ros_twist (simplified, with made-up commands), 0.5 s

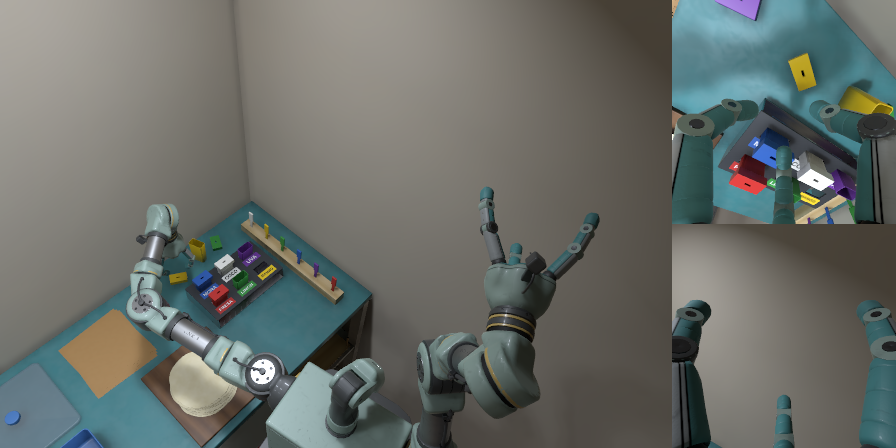R 229 -145 981, 96 21 18, 27 -86 -44, 142, tips 0 -82 147, 71 41 147, -71 41 147. L 252 748 148, 1 3 -100, 54 84 3, 57, tips 0 37 147, 32 -18 147, -32 -18 146. Base. Camera -350 -123 1533, 58 29 -76, 52 -85 7

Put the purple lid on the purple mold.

right_twist: {linear: {x: 0.001, y: 0.001, z: 0.000}, angular: {x: 0.00, y: 0.00, z: 0.00}}
right_gripper: {position: 0.142}
right_thumb: {thumb_x: 0.000, thumb_y: 0.000, thumb_z: 0.000}
right_index: {index_x: 0.000, index_y: 0.000, index_z: 0.000}
right_middle: {middle_x: 0.000, middle_y: 0.000, middle_z: 0.000}
left_twist: {linear: {x: -0.118, y: 0.102, z: -0.048}, angular: {x: 0.02, y: -0.05, z: 1.20}}
left_gripper: {position: 0.058}
left_thumb: {thumb_x: 0.000, thumb_y: 0.000, thumb_z: 0.000}
left_index: {index_x: 0.000, index_y: 0.000, index_z: 0.000}
left_middle: {middle_x: 0.000, middle_y: 0.000, middle_z: 0.000}
cmd_vel: {linear: {x: 0.000, y: 0.000}, angular: {z: 0.000}}
